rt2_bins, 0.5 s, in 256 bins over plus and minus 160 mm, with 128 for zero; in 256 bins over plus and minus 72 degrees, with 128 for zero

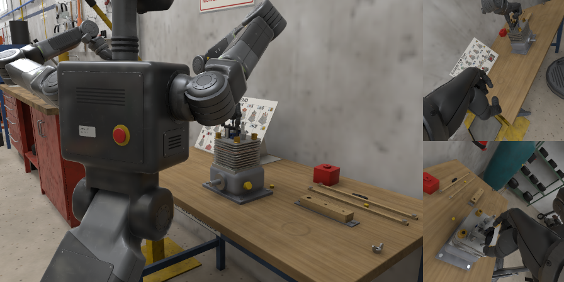R 398 -113 996, 0 -4 -100, -47 -88 3, 37, tips 15 11 125, 15 83 126, 6 43 74, -10 40 64, -21 39 59. L 412 363 1113, 0 0 -100, -50 87 1, 12, tips 17 -28 106, 17 -67 108, 6 -43 74, -10 -40 66, -21 -39 59. Base. Camera -688 -572 1233, 87 42 -24, 43 -90 -1

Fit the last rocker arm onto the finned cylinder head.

0 130 122 170 128 128 128 150 128 127 128 128 130 128 128 128 128 128 128 129 128 128 128 128 128 128 128 128 128 222 128 128 128 128 128 128 128 128 128 128 128 128 128 128 128 128 128 128
